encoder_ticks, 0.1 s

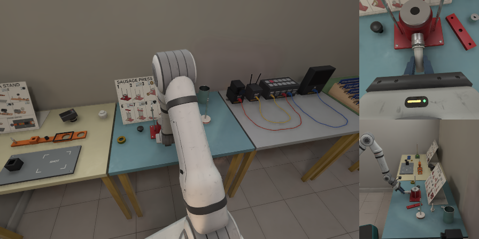R joints 8 41 127 10 -27 -3, 597 -94 57, 61 -16 -78, -26 -97 0, 21. Torso joints 537. Base. Camera -1 113 775, 66 -32 -67, -44 -90 0
2141,2514,3491,2156,1742,2011,21,537,0,0,2048

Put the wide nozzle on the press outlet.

2143,2516,3485,2154,1745,2011,18,537,0,0,2048
